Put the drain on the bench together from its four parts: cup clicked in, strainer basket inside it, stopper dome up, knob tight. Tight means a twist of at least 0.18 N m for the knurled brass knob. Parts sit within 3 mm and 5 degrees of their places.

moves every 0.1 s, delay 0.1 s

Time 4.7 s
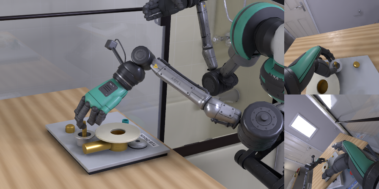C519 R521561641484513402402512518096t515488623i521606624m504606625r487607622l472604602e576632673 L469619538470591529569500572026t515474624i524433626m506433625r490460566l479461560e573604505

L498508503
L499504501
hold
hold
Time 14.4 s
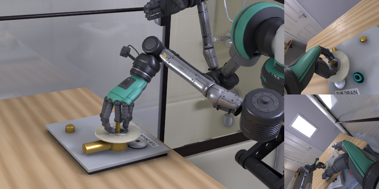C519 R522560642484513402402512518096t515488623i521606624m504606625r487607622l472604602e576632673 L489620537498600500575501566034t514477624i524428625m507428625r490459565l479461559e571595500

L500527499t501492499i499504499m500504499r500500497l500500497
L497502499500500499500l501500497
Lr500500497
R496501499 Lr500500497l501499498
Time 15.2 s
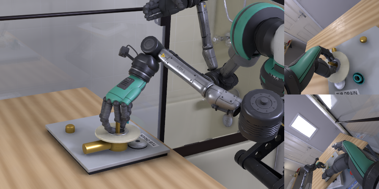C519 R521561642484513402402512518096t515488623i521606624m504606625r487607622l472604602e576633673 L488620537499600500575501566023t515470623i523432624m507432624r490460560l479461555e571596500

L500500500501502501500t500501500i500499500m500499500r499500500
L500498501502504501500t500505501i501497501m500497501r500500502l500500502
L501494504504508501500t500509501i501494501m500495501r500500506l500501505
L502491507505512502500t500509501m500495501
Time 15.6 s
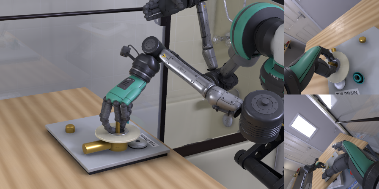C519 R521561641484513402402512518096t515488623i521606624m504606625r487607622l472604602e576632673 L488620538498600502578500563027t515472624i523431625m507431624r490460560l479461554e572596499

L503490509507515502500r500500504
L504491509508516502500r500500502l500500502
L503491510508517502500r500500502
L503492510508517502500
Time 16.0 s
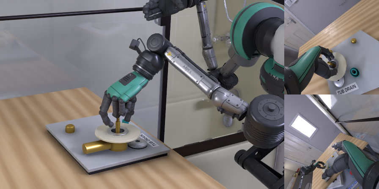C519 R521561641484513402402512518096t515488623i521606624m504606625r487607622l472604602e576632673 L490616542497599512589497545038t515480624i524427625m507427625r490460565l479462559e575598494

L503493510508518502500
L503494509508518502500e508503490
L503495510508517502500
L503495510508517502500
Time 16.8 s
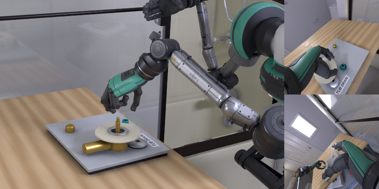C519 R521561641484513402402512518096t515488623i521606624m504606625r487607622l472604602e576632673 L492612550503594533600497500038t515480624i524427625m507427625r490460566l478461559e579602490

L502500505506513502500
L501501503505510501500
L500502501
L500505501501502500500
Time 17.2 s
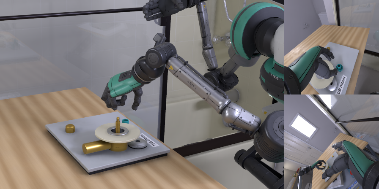C519 R521561641484513402402512518096t515488623i521606624m504606625r487607622l472604602e576632673 L493611552507591540598501481038t515480624i524427625m507427625r490460566l478461559e580604490

hold
hold
hold
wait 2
L501506501t500496500i500504500m500504500
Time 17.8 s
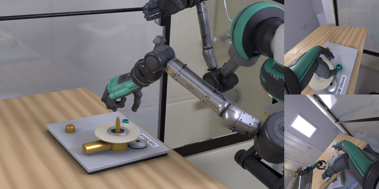C519 R521561641484513402402512518096t515488623i521606624m504606625r487607622l472604602e576632673 L493613553508591541598501480038t515480624i524427625m507427625r490460566l478461559e581604491

L502512504i500501500m500502500r500500499
L503517506t500498500i500501500r499500500
L503519508t500499500i500501500m500501500
L503519508t500495499i500504499m500503499r500500499l500499499
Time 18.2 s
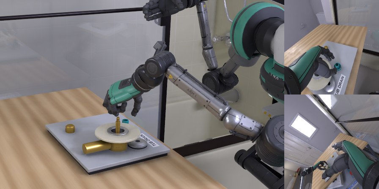C519 R521561641484513402402512518096t515488623i521606624m504606625r487607622l472604602e576632673 L493618554508591541598501480033t515477624i524429625m507429625r490460566l478461559e582607491

L502517507499500500500t500499500i499500500m500501500r501500500l500499500
L501513505t500496500i500502500m500502500r500500499
L501509503t500502501i500500501m500500501r500500501
Lt500498500i500501500m500501500r499500500l501500500
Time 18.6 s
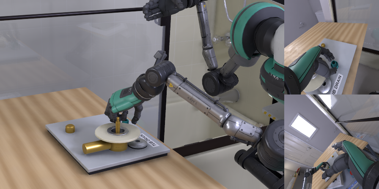C519 R521561641484513402402512518096t515488623i521606624m504606625r487607622l472604602e576632673 L494624557508591540598500480028t515474624i524431625m507431625r490460565l478461559e583610492

Lt500502500m500499500r500500501l501500501
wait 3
Lt500495500i500504500m500505500
Lt500495500
Lm500505500
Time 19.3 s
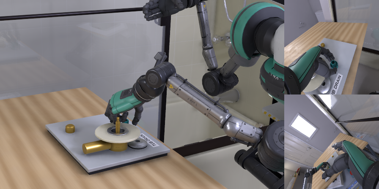C519 R521561641484513402402512518096t515488623i521606624m504606625r487607622l472604602e576632673 L494625557508591540598500480029t515475624i523432625m507431625r490460566l479461560e583610492

Lt500496500i500504500m500505500
Lt500497500i500504500m500505500
Lt500497500i500504500m500505500
Lt500496500i500504500m500505500
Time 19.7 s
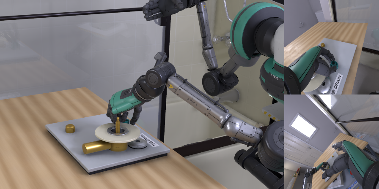C519 R521561641484513402402512518096t515488623i521606624m504606625r487607622l472604602e576632673 L494625557508591540598500480016t515469624i523438625m507439625r490460566l479461560e583610492

Lt500501500i500504500m500505500
Lt500498500i500501500m500501500
Lt500493498i500501499m500502498r500500498l500500499
Lt501489497i500502499m499502498r500500497l500500497
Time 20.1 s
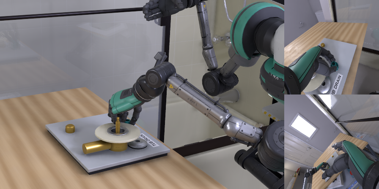C519 R521561641484513402402512518096t515488623i521606624m504606625r487607622l472604602e576632673 L494625557508591540598500480014t515470625i524440626m507441626r490460566l479461560e583610492

hold
Li499505499m499505498r500500497l501500497
Lt500492498r500500497l501499498
Ll501499498
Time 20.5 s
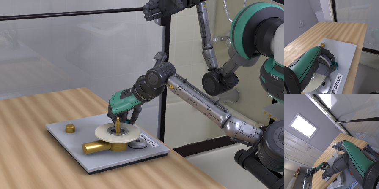C519 R521561641484513402402512518096t515488623i521606624m504606625r487607622l472604602e576632673 L494625557508591540598500480012t516467624i524439625m506441625r490460563l479460557e583610492

Lt500494499i499504499r500500497l500500498
Lt501494499i499503499m500504499l500500498
L500499500r500499498l500500498
L500495500
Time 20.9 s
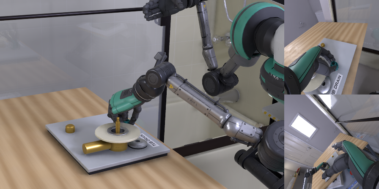C519 R521561641484513402402512518096t515488623i521606624m504606625r487607622l472604602e576632673 L494625557508591540598500480013t515468625i523440625m506441625r490460560l479460554e583610492

L500489500l500499499
L500479501
L500471500
L500463499500499500500e490481498
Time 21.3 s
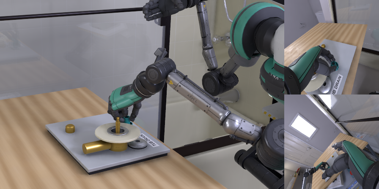C519 R521561641484513402402512518096t515488623i521606624m504606625r487607622l472604602e576632673 L494619557508591540598500480013t515468625i523440625m506441626r490459559l478459553e581607492

L499457497500498500500
L498454490500495500500
L497456482500491500500
L495466471500487500500
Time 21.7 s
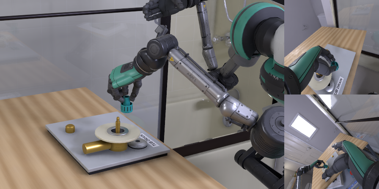C519 R521561641484513402402512518096t515488623i521606624m504606625r487607622l472604602e576632673 L493602555506591540599500485013t515468625i523439625m506441626r490459559l478459553e578599491

L494478463501485500500
L494496463500486500500
L495508469500488500500
L497516480500491500500
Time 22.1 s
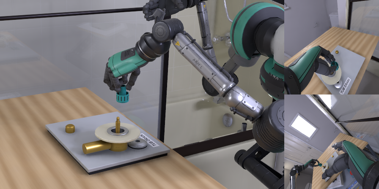C519 R521561641484513402402512518096t515488623i521606624m504606625r487607622l472604602e576632673 L491595543499591541600501502013t515468625i523439625m506441626r490459559l478459553e579596487

L498516490500494500500t500493498r500499499
L500512496
L500507499
L500503500
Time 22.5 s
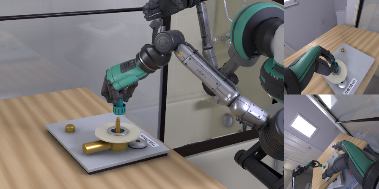C519 R521561641484513402402512518096t515488623i521606624m504606625r487607622l472604602e576632673 L490601537495591541599500511013t515468624i523439625m506441626r490458558l478459553e583600485

hold
hold
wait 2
L498501499497499499500
L496503499495499499500
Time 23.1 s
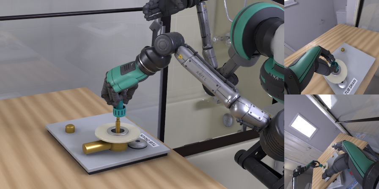C519 R521561641484513402402512518096t515488623i521606624m504606625r487607622l472604602e576632673 L490602537495591540599500511013t515468624i523439625m506441626r490458558l478459553e582599485

L496506499496500499500
L499509500
L500510500
L500511500
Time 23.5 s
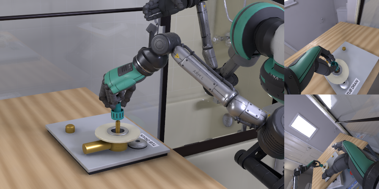C519 R521561641484513402402512518096t515488623i521606624m504606625r487607622l472604602e576632673 L489604536496593536599500511013t515468624i523439625m506441626r490458558l478459553e582599486

L500514500
L501517500
L501520500e506507497
L500521500
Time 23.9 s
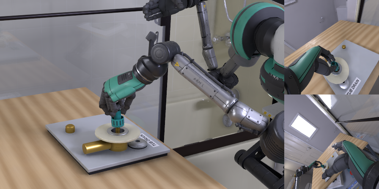C519 R521561641484513402402512518096t515488623i521606624m504606625r487607622l472604602e576632673 L489611536496593536599500512012t515468624i523439625m506441626r490458558l478459553e584603485

L500519500
L500516499
L500513500
L499510500
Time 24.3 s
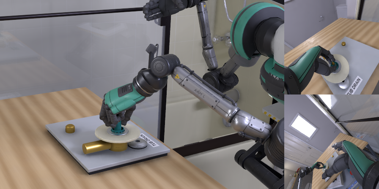C519 R521561641484513402402512518096t515488623i521606624m504606625r487607622l472604602e576632673 L489617536496593536599500512013t515468625i523440625m506442626r490458558l478459553e585605485

L499506500
hold
L500502500t500491498
Lt500490497i500503499r499499499l500500499
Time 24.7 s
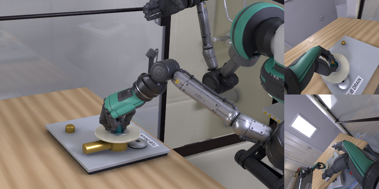C519 R521561641484513402402512518096t515488623i521606624m504606625r487607622l472604602e576632673 L489620536496593536599500512013t515469625i523440625m506442625r490458558l478459553e586606485

hold
Lt500495499i500502500m500502500r500500499
L500503500500501500500t500501500i499500500m500501500r501501501l500500501
L500500500i500499500m500499500
L500495500t500502500i500498500m500498500
L502486500500499499500t500502500i500497500m500497500
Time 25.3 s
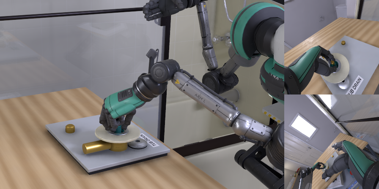C519 R521561641484513402402512518096t515488623i521606624m504606625r487607622l472604602e576633673 L489619536496593536599500511015t515470625i523439625m506441625r491458558l478459553e586606485

L504476501t500503500i500497500m500497500
L507473502t500507500i500492500m500489500r500500502l501501502
L507475503i500492500m500489500r499501504l501501504
L505483502i500493500r499501504l500500503
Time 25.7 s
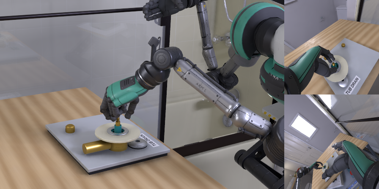C519 R521561641484513402402512518096t515488623i521606624m504606625r487607622l472604602e576632673 L491610537496593536599500512029t515476625i523432625m506432625r491459560l479460555e584602484

Lr499501505l500500503
L501498500r500501503
Lr500500502
Lr500500502l500501501
hold
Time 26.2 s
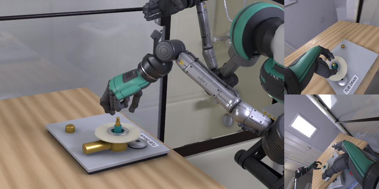C519 R521561641484513402402512518096t515488623i521606624m504606625r487607622l472604602e576632673 L492608537496593536599500512035t515478625i523429625m506428625r490460566l478460558e584602484

Lt501503500i500495501m500504498r500500501
Lt500514501i497484502m499517487l501500501
Lt500526500i495473500m499526469l501500501
Lt500530498i493472497m500523459
Lt500522497i494481496m501511467
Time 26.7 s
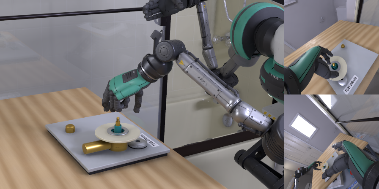C519 R521561641484513402402512518096t515488623i521606624m504606625r487607622l472604602e576632673 L492608537496593536599500512052t515496626i520408627m505451604r490460566l479460559e584602484

Lm501502480
Lm501500491
Lm500500495
hold
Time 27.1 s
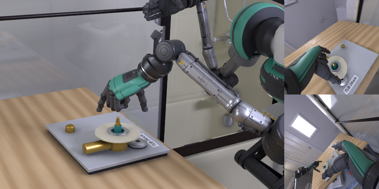C519 R521561641484513402402512518096t515488623i521606624m504606625r487607622l472604602e576632673 L492608537496593536599500512072t515512623i515395623m506456575r490460566l479461559e584602484

Lt500494502i500506502m500500499
L501499500500498501500t500487502i500514502
L502499500500495501500t501485501i500518497
L504500501501490501500t501488498i500513495
L506500501501487502500t500491493i500509489
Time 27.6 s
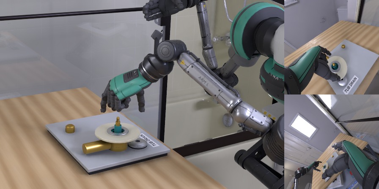C519 R521561641484513402402512518096t515488623i521606624m504606625r487607622l472604602e576632673 L492608537494593536599501516050t515499625i515412624m506456574r490460566l479461559e585602484

L508502502501484502500t500492489
L509504502501482502500t500497494i500504492
L509506503502481502500t500497493e504505499
L509506502502481502500t500498499i500502500
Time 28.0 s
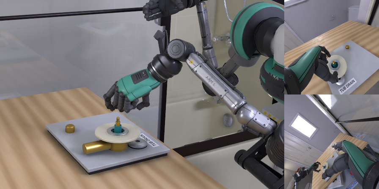C519 R521561641484513402402512518096t515488623i521606624m504606625r487607622l472604602e576632673 L495609538482592535592503538038t516490616i515419613m506456574r490460566l479461559e587605483

L510506502502481502500t499499497i500500499
L510507503501481502500t499498500i500502500
L509507503501482502500t500496499i501504498m500500498r500500498l500500499
L509507503502482502500t500500499i500500499m500500499r500499500l500501500
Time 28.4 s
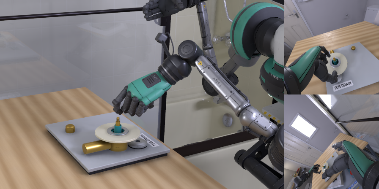C519 R521561641484513402402512518096t515488623i521606624m504606625r487607622l472604602e576632673 L498611538472590532581504559036t515488613i515420612m506456574r490460566l479461559e587607484

L509508503502481502500t500499500i500500499r500499500
L509508503501481502500t500501498i499497500m500500501r500500501l500500501
L509508504501481502500
L509508504502481502500t500500498
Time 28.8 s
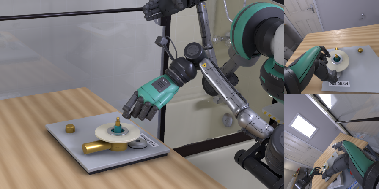C519 R521561641484513402402512518096t515488623i521606624m504606625r487607622l472604602e576632673 L501615539460588524560505580034t515487612i515420611m506456574r490459566l479461559e585611490

L508509503502481502500e494504513
L508509503501482501500
L507507502501484501500
L506505507501488502500e491494506
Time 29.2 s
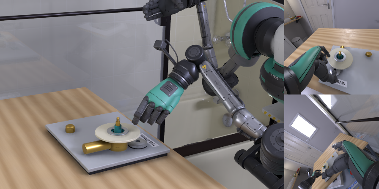C519 R521561641484513402402512518096t515488623i521606624m504606625r487607622l472604602e576632673 L504618540453587515537504593034t515487611i515419611m506456574r490460566l478461560e583613495

L504505507501489502500e483457486
L505506501501486501500e479437480
L506507497502482501500e481437489
L507509499502482501500e483450501
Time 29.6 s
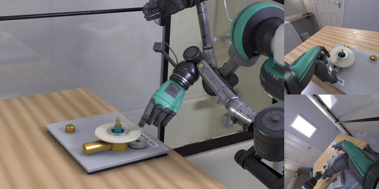C519 R521561641484513402402512518096t515488623i521606624m504606625r487607622l472604602e576632673 L506621541448585507519503598034t515487611i515419611m506456574r490460566l478461560e576595491

L506507502502483501500e485457509
L505507502502485501500e488469511
L503504501502488501500e492479511
L501505500501493500500e495488507
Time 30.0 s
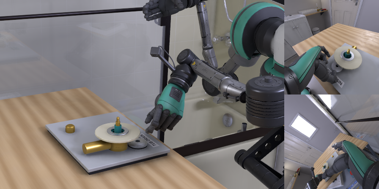C519 R521561641484513402402512518096t515488623i521606624m504606625r487607622l472604602e576633673 L508624542445584497496501600034t515487611i515419611m506456574r490460566l478461560e571581495

L500503500e497491504
L500504500e499496501
Le500498500
hold
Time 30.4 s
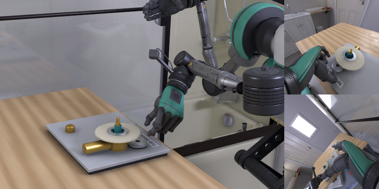C519 R521561641484513402402512518096t515488623i521606624m504606625r487607622l472604602e576633673 L508625541446584495492500600034t515487611i515419611m506456574r490460566l478461560e570579496

hold
hold
L497504501
L494508501
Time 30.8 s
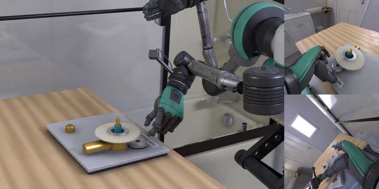C519 R521561641484513402402512518096t515488623i521606624m504606625r487607622l472604602e576632673 L508626541446584495492500600034t515487611i515419611m506456574r490460566l478461560e570579496

L491513501
L489515500
L489516500
L491514500
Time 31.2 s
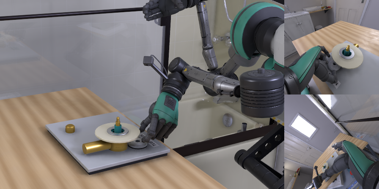C519 R521561641484513402402512518096t515488623i521606624m504606625r487607622l472604602e576632673 L504631542446584495492500600034t515487611i515419611m506456574r490460566l478461560e570581498

L494510500
L496506500
L498503499
hold
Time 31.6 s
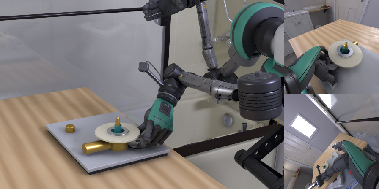C519 R521561641484513402402512518096t515488623i521606624m504606625r487607622l472604602e576632673 L502635542446584495492500600034t515487611i515419611m506456574r490460566l478461560e569583499

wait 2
L500501500
L500503500
L501505500
L500500500
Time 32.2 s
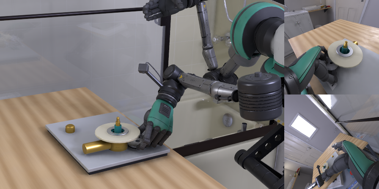C519 R521561641484513402402512518096t515488623i521606624m504606625r487607622l472604602e576632673 L501636541446584495492500600034t515487610i515419611m506456574r490460566l478461560e569584499

L500499500
Lt499501500
hold
hold
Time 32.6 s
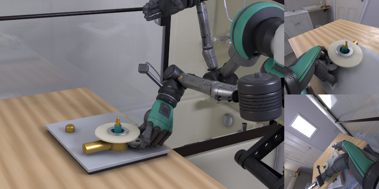C519 R521561641484513402402512518096t515488623i521606624m504606625r487607622l472604602e576632673 L502636541446584496492500600035t515487610i515419611m506456574r490460566l478461560e569584499

hold
L500499500t501498498i501502498
L500498500t501495496i501505496
Li501505497
Lt501495498i501504499
Lt501496499i500498500
